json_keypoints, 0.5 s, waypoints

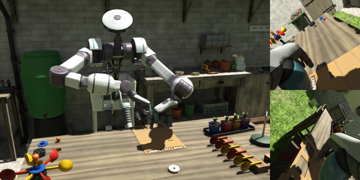R 599 80 895, 40 0 -92, 2 100 1, 37, tips 22 19 153, 21 98 155, 8 54 93. L 840 105 946, 4 -4 -100, -3 100 -4, 68, tips 22 2 153, 22 -118 155, 8 -55 93. Base. Camera 1944 -346 1502, -93 25 -28, 26 97 -1
{"right": {"points": [550.9, 79.6, 1005.3, 598.8, 51.4, 895.2, 599.7, 108.4, 895.8], "thumb": [21.6, 18.6, 152.8], "index": [21.3, 97.6, 154.6], "middle": [8.3, 54.4, 92.8]}, "left": {"points": [835.1, 109.7, 1065.6, 838.4, 148.7, 943.9, 841.5, 60.9, 947.7], "thumb": [21.7, 2.2, 153.3], "index": [21.8, -117.7, 154.6], "middle": [8.2, -54.6, 93.1]}, "base": [0.0, 0.0, 0.000]}

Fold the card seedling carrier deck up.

{"right": {"points": [550.6, 78.6, 998.6, 599.4, 50.9, 888.7, 600.3, 108.4, 889.7], "thumb": [21.7, 18.2, 153.0], "index": [21.9, 98.1, 154.4], "middle": [9.0, 54.5, 92.8]}, "left": {"points": [837.0, 102.5, 1005.1, 843.0, 146.1, 885.0, 841.9, 57.3, 885.5], "index": [21.8, -117.9, 154.6], "middle": [8.2, -54.5, 92.6]}, "base": [0.1, 0.1, 0.000]}
